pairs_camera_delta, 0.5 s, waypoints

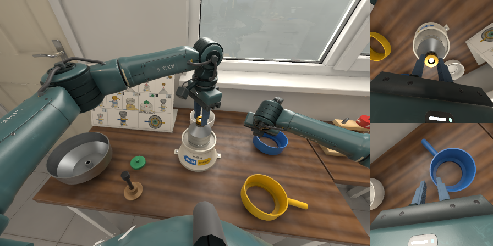R 304 29 621, 31 27 91, 86 34 -39, 26. L 54 -16 505, -1 74 67, -50 -59 64, 31. Base. Camera 533, 0 -74 -67

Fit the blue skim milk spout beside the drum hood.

R: position x=+0 y=+0 z=+0 | L: position x=+0 y=+0 z=+0 rotation rx=+0.5 ry=+0.1 rz=+0.2 grip=+13
